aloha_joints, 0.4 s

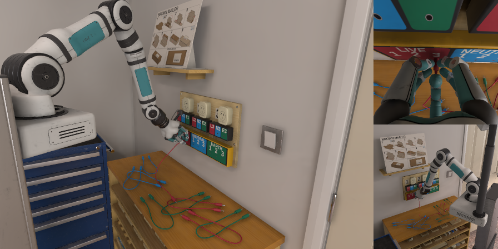R joints -1 50 110 -145 28 -51, 698 -57 198, 66 -26 -71, -75 -33 -58, 21, tips 0 -18 147, 17 -6 147, 10 14 147, 12 -17 94, -16 -5 146. Torso joints 942. Camera -250 -697 593, 81 53 -26, 55 -84 2
[-0.016, 0.879, 1.918, -2.524, 0.485, -0.897, 0.13, 0.000, -0.018, 0.147, 0.017, -0.006, 0.147, 0.010, 0.014, 0.147, 0.012, -0.017, 0.094, -0.016, -0.005, 0.146, 0.942]

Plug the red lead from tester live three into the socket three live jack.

[-0.023, 0.855, 1.950, -2.521, 0.492, -0.893, 0.13, 0.000, -0.018, 0.147, 0.018, -0.006, 0.147, 0.009, 0.013, 0.147, 0.012, -0.017, 0.094, -0.016, -0.005, 0.146, 0.942]
